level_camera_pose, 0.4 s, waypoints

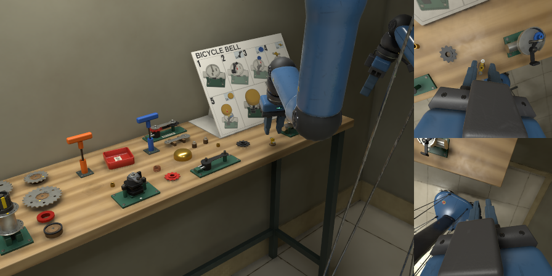R 505 470 1305, -30 94 16, 45 0 89, 14. L 187 548 1203, -4 94 33, 99 0 13, 28. Base. Camera 603, -2 43 90, 100 4 0
R626617576470594516545500589014 L547637551496594533599500513028 B500500500

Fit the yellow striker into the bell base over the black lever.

L547643551496594533599500512028
